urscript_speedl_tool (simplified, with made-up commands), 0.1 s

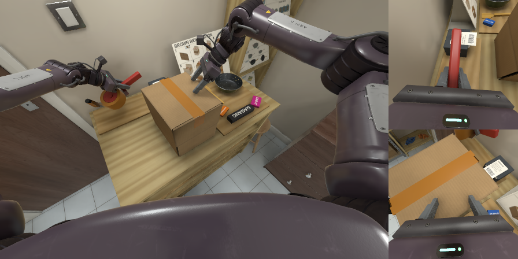R 4 359 478, -59 80 -7, -11 0 99, 75. L -369 451 589, 45 69 57, 64 19 -74, 22. Base. Head -6 56. Camera 1423, 0 83 56, 100 0 0

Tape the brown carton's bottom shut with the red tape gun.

right: speedl(in_tool([0.000, 0.000, 0.000, 0.00, 0.00, 0.00]), a=5)
right: rq_move(82)
left: speedl(in_tool([-0.167, 0.031, 0.134, 0.18, -0.67, 0.66]), a=5)
left: rq_move(255)
set_base([0.000, 0.000, 0.00])
set_head([0.00, 0.00])
